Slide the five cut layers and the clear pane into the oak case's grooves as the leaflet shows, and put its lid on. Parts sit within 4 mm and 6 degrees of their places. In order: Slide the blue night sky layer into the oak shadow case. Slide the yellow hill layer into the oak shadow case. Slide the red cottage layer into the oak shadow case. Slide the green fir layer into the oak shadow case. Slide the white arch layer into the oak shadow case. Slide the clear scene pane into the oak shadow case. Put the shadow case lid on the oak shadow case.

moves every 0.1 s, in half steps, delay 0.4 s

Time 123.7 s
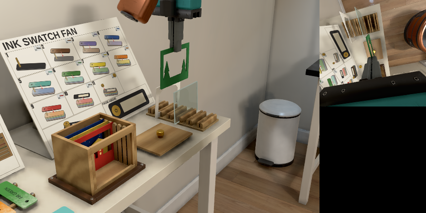C523 R506558468499600499580500440001

R406496385495500504500
R406498385495500504500
R406500388
R412506396495500504500
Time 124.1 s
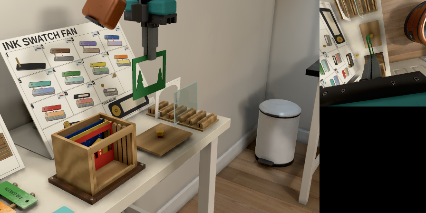C523 R491558451498600497580500440001

R424514407
R443522430
R465526454
R484520477
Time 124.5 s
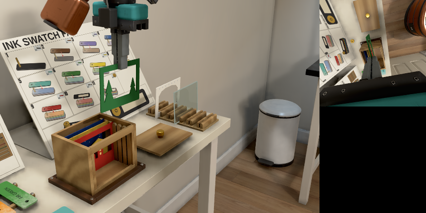C523 R476558433496600496580500440001

hold
hold
hold
hold
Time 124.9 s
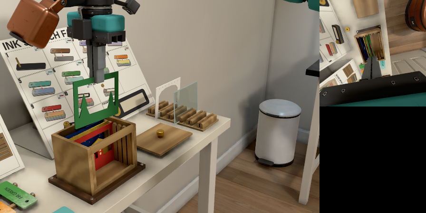C523 R467562422496600494580500440001

hold
hold
R504496499
R506496501
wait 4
R502504499
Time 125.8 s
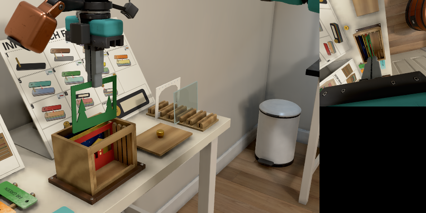C523 R466563422495600494580500440001

R502510499
R504516502
R505518503
R505518503
R503520500503500497500
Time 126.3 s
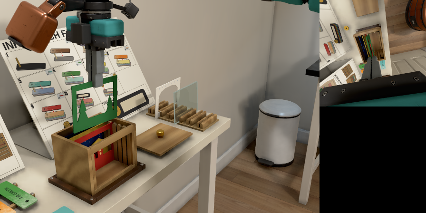C523 R466563422495600494580500440001

R498528494508500494500
R496540488512500490500
R496560488514500491500
R499578493
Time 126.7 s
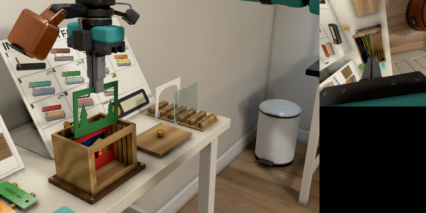C523 R467566422495600494580500440001

R502586499
R503588497
R504574499
R503558497
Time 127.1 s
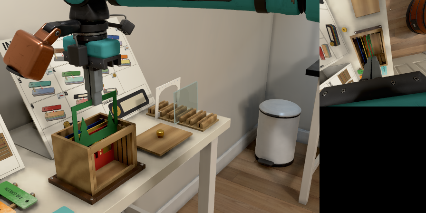C523 R466574421500600500580500440001

R502536499
R502522499
R503510500
hold
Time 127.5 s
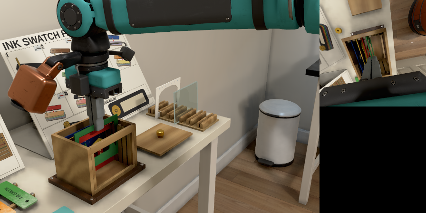C523 R466587421500600501580500440001

hold
hold
R502496499500500500510
R502496499500500500506
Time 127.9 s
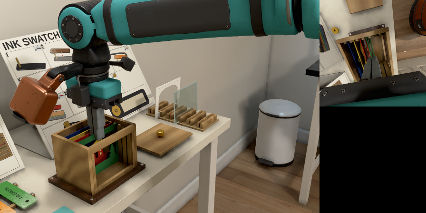C523 R466591421500600501580501440001

R502494499
R502480499
R503460500
R508438506
R514426520
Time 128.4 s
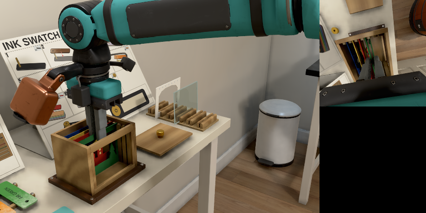C523 R466591421500600501580500440004

R529438554
R544458588500500500514
R556480617
R562490630
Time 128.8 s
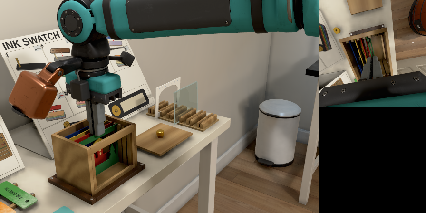C523 R466587421500600501580500440004

R563496634500500500500
R564498636
R564498636
R566498635
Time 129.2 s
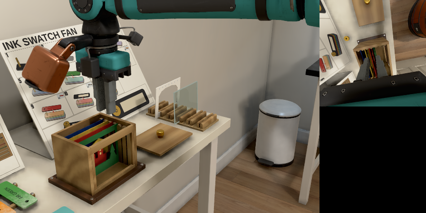C523 R471580432500600501580500440018

R565496633
R565498633
R564498636
R566496635
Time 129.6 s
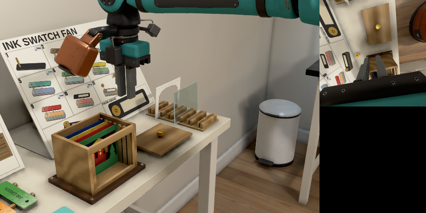C523 R480580453500600500580500440018

R566496635
R563498631
R559510622
R552522605
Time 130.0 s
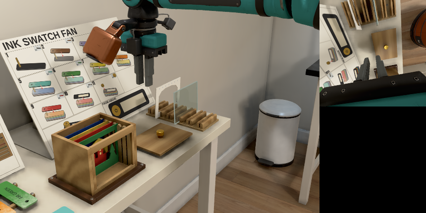C523 R490579473500600500580500440018

R538534575
R523536544
R511528520
hold
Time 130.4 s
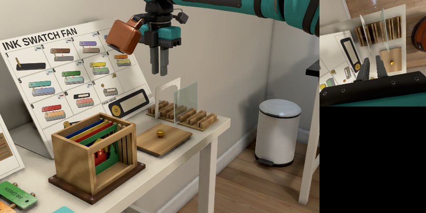C523 R499580494500600500580500440018

R503504500
hold
hold
hold
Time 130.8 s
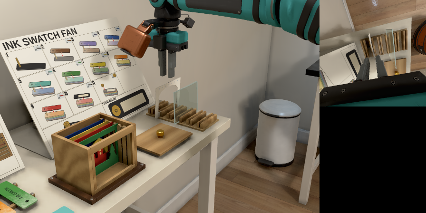C523 R504585504500600501580500440018

hold
hold
R500498497
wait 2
R502510499
R502522499
R502532499
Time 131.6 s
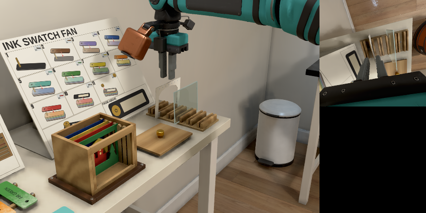C523 R504586504500600501580500440018

R502532499
hold
R502510499
hold
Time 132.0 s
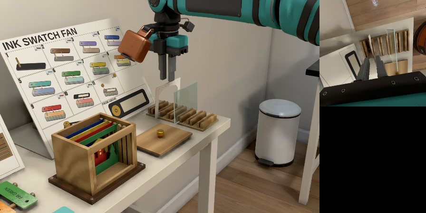C523 R504588504500600501580500440018

R503498497500500500482
hold
hold
hold
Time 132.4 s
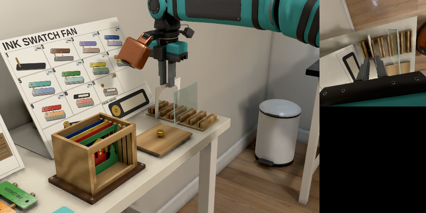C523 R504592504500600501580500440018

R502494499
R502480499
R502458499
R502426499
R502396499
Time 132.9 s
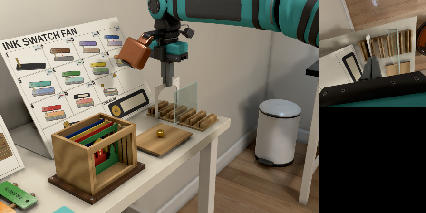C523 R504592504500600501580500440001

R499372496
R497362487
R487370462498500501500
R474388431
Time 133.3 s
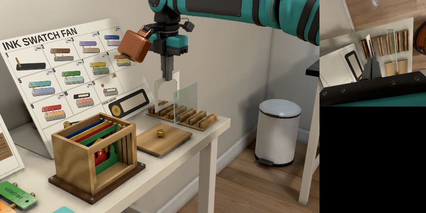C523 R504586504500600501580500440001

R461422398497500503500
R453452376
R447478365497500503500
R446490361497500503500
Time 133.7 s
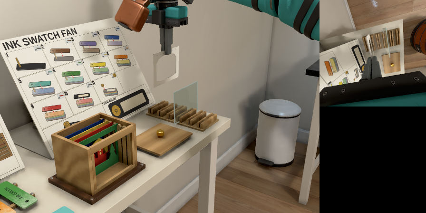C523 R503566501500600501580500440001

R445494359
R445496359495500504500
R446496358495500504500
R446496358
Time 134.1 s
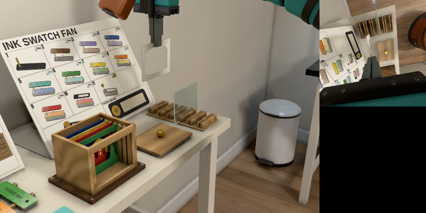C523 R495558483499600500580501440001

R446498358495500504500
R443496358495500504500
R445498359
R446498361495500504500
